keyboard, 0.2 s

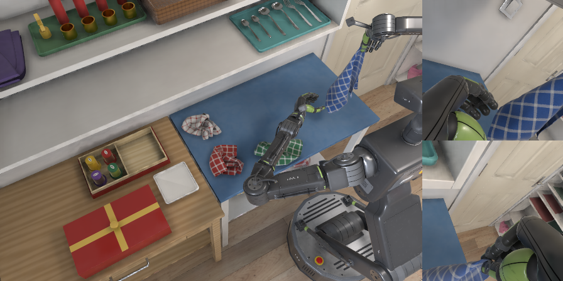R 553 955 1024, 0 100 2, 38 -2 92, 0, tips 16 43 125, 22 54 127, 3 47 126, -12 47 122, -28 49 109. L 416 1174 939, 92 25 30, 31 0 -95, 45, tips 15 -16 124, 21 -77 125, 4 -77 125, -12 -77 121, -28 -80 109. Base. Camera 2206, -3 84 54, 100 4 0

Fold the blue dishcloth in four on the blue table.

R> w1 e7 L> x1
